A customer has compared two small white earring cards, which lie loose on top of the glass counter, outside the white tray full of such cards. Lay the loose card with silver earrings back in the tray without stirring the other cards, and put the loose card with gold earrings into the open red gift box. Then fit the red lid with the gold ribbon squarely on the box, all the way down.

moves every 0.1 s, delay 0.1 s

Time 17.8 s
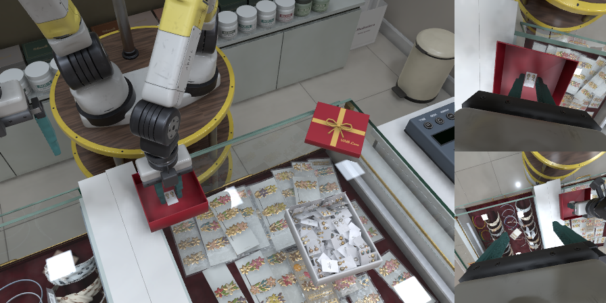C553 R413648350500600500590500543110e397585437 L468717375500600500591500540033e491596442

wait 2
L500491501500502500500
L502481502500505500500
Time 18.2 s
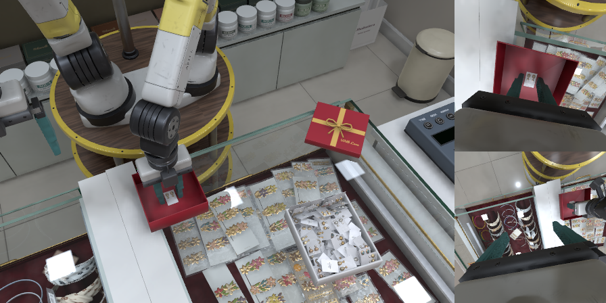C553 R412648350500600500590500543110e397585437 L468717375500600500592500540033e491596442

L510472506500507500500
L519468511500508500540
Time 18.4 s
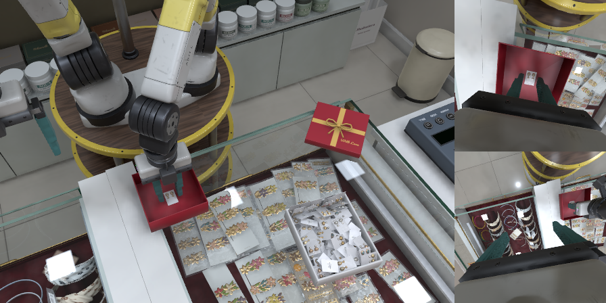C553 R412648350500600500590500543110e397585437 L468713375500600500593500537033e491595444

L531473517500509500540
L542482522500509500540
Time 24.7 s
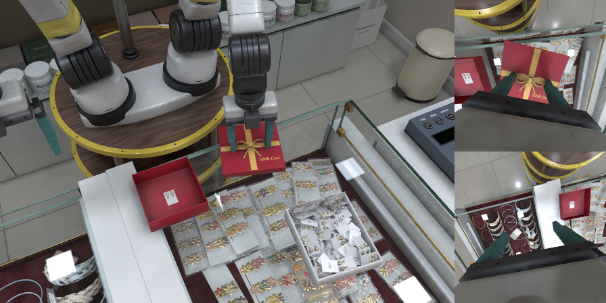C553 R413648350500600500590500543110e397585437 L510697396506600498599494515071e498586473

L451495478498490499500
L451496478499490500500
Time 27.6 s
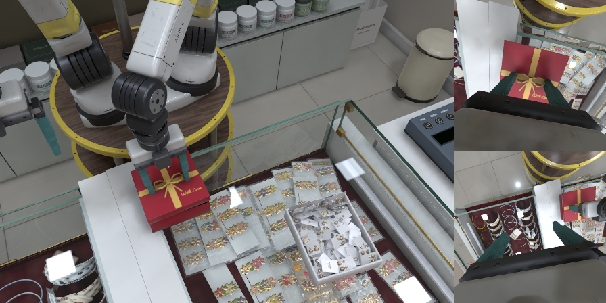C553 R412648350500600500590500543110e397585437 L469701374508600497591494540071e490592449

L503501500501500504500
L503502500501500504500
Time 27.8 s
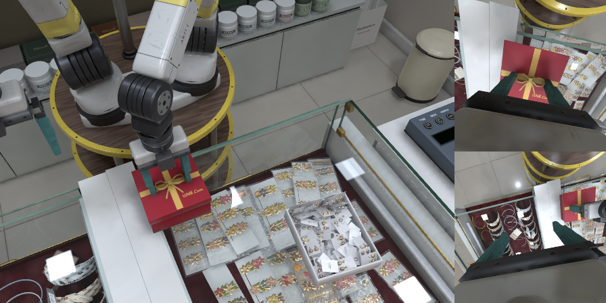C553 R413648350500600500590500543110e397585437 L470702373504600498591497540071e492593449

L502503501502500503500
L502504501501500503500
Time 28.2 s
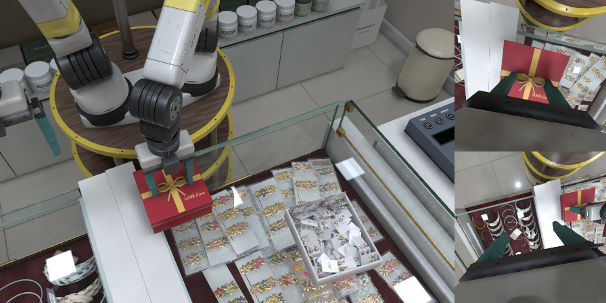C553 R413648350500600500590500543110e397585437 L470704373500600499592500540071e494593448

L500503502
L500504501
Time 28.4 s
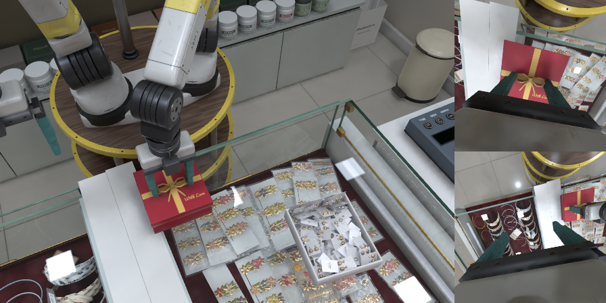C553 R413648350500600500590500543110e397585437 L470704373500600499592500540071e494593447

L500504501
L500503501
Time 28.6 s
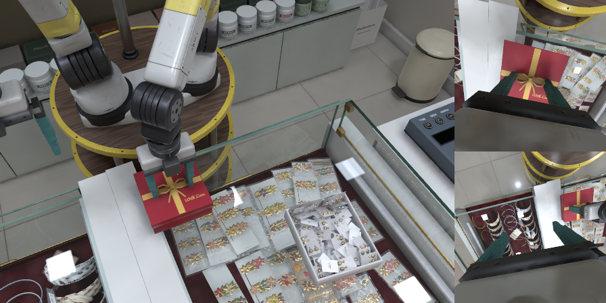C553 R413648350500600500590500543110e397585437 L470705373500600499592500540071e494594447

hold
hold
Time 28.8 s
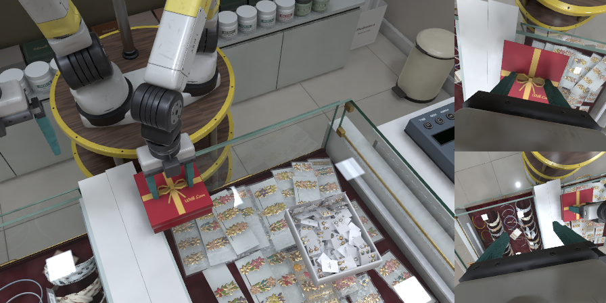C553 R413648350500600500590500543110e397585437 L470706373500600500592500540071e494594447

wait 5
L500499501500500500507
hold
hold
hold
hold
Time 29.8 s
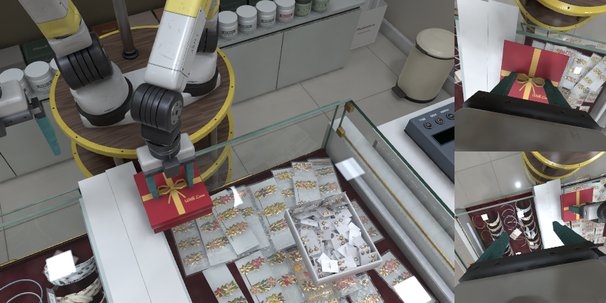C553 R413648350500600500590500543110e397585437 L470706373500600500592500540071e494594446

hold
hold
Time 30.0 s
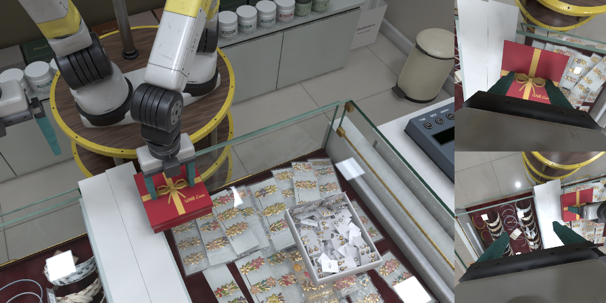C553 R413648350500600500590500543110e397585437 L470706373500600500592500540078e494594446

L501495502
L501488502
L500477501
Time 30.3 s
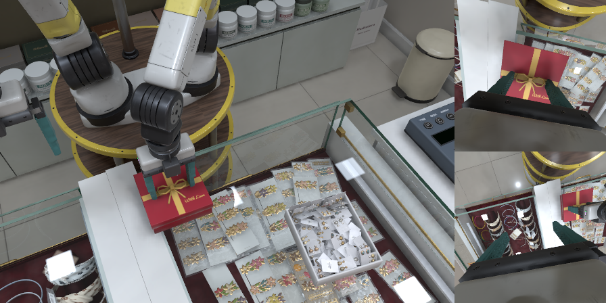C553 R413648350500600500590500543110e397585437 L470705373500600500592500540078e494594447

L500466501
L500459504
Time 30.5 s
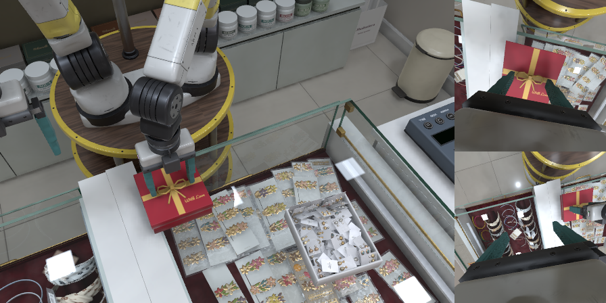C553 R413648350500600500590500543110e397585437 L470701373500600499592500540078e494593449

L499455506
L496458513
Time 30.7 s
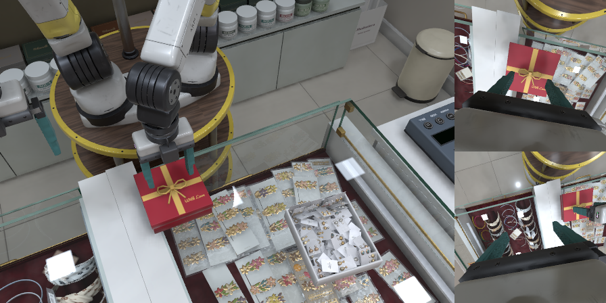C553 R413648350500600500590500543110e397585437 L470689374500600499592500540078e493590455

L494466521
L493477523
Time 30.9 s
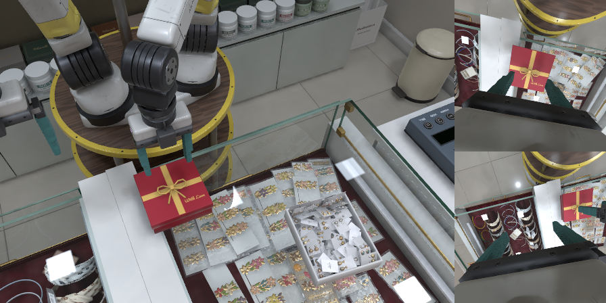C553 R413648350500600500590500543110e397585437 L469682376500600499592501540078e493589458

L495489520
L497497513501500500500
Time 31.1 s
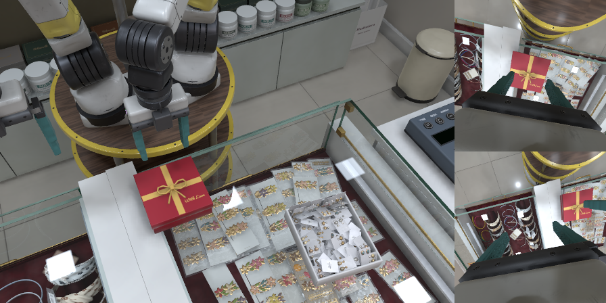C553 R412648351500600500590500543110e397585437 L468677381500600499592500540078e492587464

L499500506
hold
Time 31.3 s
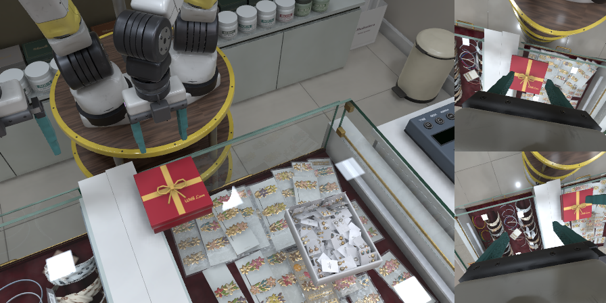C553 R413648350500600500590500543110e397585437 L467676384500600500592500540078e492587466

L500500502
hold
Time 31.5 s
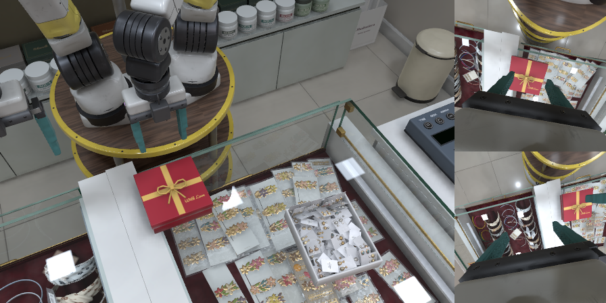C553 R413648350500600500590500543110e397585437 L467676384500600500592500540078e492587466

hold
hold
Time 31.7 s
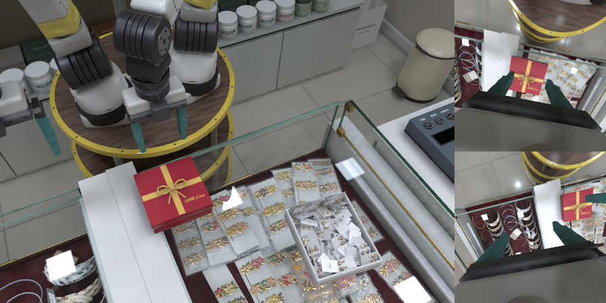C553 R413648350500600500590500543110e397585437 L467676384500600500592500540078e492587466

hold
hold
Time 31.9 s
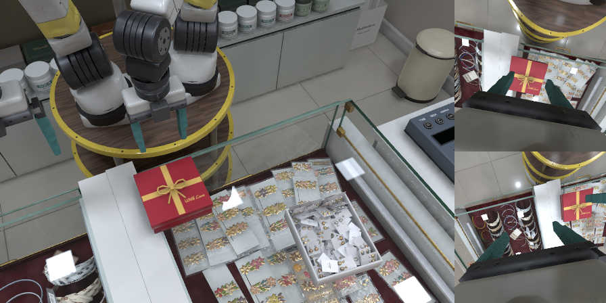C553 R413648350500600500590500543110e397585437 L467676384500600500592500540078e492587466

hold
hold
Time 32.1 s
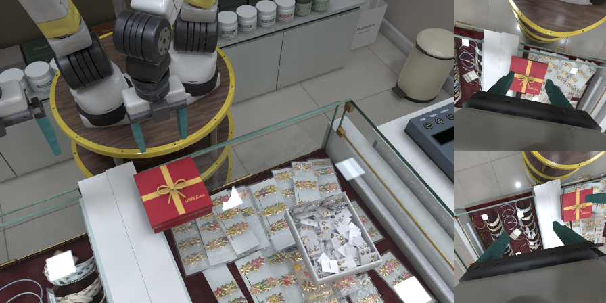C553 R413648350500600500590500543110e397585437 L467676384500600500592500540078e492587466

hold
hold
hold
hold
L500499501
done
